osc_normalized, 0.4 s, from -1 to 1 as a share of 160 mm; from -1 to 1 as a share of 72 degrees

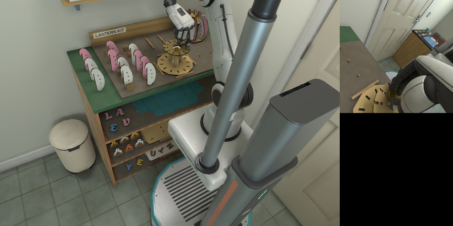R 566 -113 1010, 1 -1 -100, -92 -38 -1, 15, tips 20 47 176, 34 84 178, 9 83 177, -14 58 84, -30 58 76. Base. Camera -336 526 1699, 55 -37 -75, -49 -87 7

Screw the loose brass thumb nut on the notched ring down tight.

[0.003, -0.002, 0.000, 0.001, 0.003, -0.141, 0.68, -0.007, -0.046, 0.007, 0.004, 0.040, 0.004, 0.000, 0.034, 0.005, 0.000, 0.000, 0.006, -0.003, -0.006, 0.011, 0.000, 0.000, 0.000]
